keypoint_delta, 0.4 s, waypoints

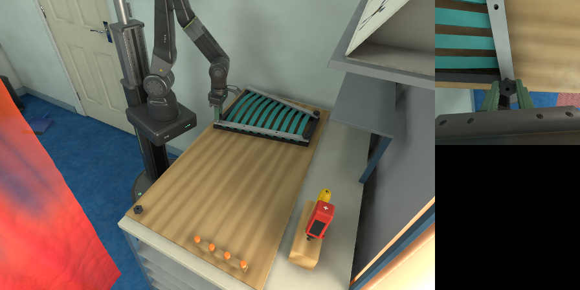R 11 668 944, 0 100 0, -36 0 -93, 28. Base. Camera 745, 1 67 74, 100 -1 0

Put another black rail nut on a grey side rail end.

R499514500491501474510501525 B500500499
